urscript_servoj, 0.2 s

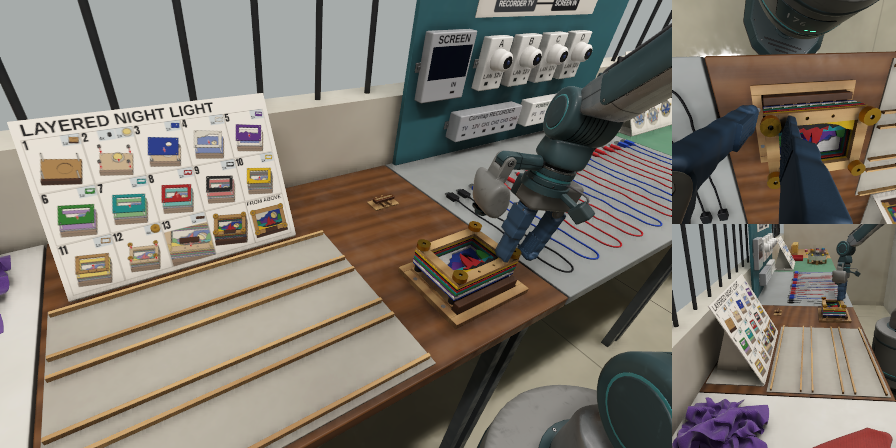R joints 12 0 134 11 48 -17, 364 -33 84, 0 14 -99, 4 99 14, 33. Torso joints 30. Base. Camera -65 399 503, 78 -21 -59, -22 -97 5
servoj([0.2013, 0.0056, 2.3304, 0.1877, 0.8406, -0.2892])
rq_move(161)
set_torso([0.030])
set_base([0.000, 0.000, 0.0000])

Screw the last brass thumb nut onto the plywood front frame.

servoj([0.1927, 0.0308, 2.3024, 0.1456, 0.9106, -0.7803])
